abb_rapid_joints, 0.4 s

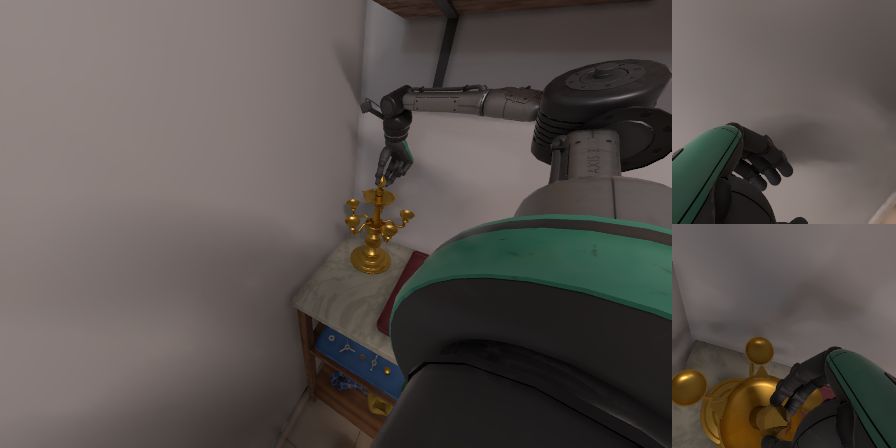R joints -6 113 -2 79 97 -78 86, 407 -617 324, 11 33 -94, -4 -94 -33, 25, tips 15 25 124, 24 65 126, 6 64 125, -10 43 56, -22 42 51. L joints -41 12 0 132 3 -54 6, 268 230 -13, -3 4 -100, -100 5 3, 39, tips 15 -20 124, 21 -74 125, 4 -74 126, -12 -75 122, -28 -76 109. Torso joints 377. Base. Head -46 34. Camera 71 -64 603, 57 -59 -57, -72 -70 1
T_ROB_R: MoveAbsJ [-6.1,112.7,-2.4,78.9,97.1,-78.4,86.4], vmax, fine, tool0;
T_ROB_R: g_MoveTo 24.5;
T_ROB_R: Set_thumb [15.5,24.9,124.1];
T_ROB_R: Set_index [23.9,65.2,125.9];
T_ROB_R: Set_middle [6.0,63.7,125.4];
T_ROB_R: Set_ring [-10.3,42.6,56.1];
T_ROB_R: Set_little [-21.9,41.5,51.1];
T_ROB_L: MoveAbsJ [-41.1,11.8,0.2,132.0,2.8,-54.5,6.3], vmax, fine, tool0;
T_ROB_L: g_MoveTo 39.0;
T_ROB_L: Set_thumb [14.8,-19.6,124.3];
T_ROB_L: Set_index [21.0,-73.6,125.4];
T_ROB_L: Set_middle [4.1,-73.6,125.5];
T_ROB_L: Set_ring [-12.4,-74.6,121.7];
T_ROB_L: Set_little [-27.6,-76.5,109.2];
Set_torso [376.9];
Set_base [0.0,0.0,0.0];
Set_head [-45.7,34.1];

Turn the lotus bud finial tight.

T_ROB_R: MoveAbsJ [-20.6,121.2,2.8,73.5,108.2,-87.2,132.8], vmax, fine, tool0;
T_ROB_R: g_MoveTo 9.5;
T_ROB_R: Set_thumb [18.8,39.9,120.8];
T_ROB_R: Set_index [22.1,54.1,122.7];
T_ROB_R: Set_middle [5.6,55.3,122.2];
T_ROB_R: Set_ring [-10.6,42.1,55.9];
T_ROB_R: Set_little [-21.5,41.5,51.0];
T_ROB_L: MoveAbsJ [-41.0,11.9,0.2,131.5,2.9,-54.2,6.3], vmax, fine, tool0;
T_ROB_L: Set_thumb [14.8,-19.3,124.5];
T_ROB_L: Set_index [20.9,-73.8,125.5];
T_ROB_L: Set_middle [4.1,-73.7,125.2];
T_ROB_L: Set_ring [-12.5,-75.0,121.7];
T_ROB_L: Set_little [-27.5,-76.6,109.1];
Set_torso [378.9];
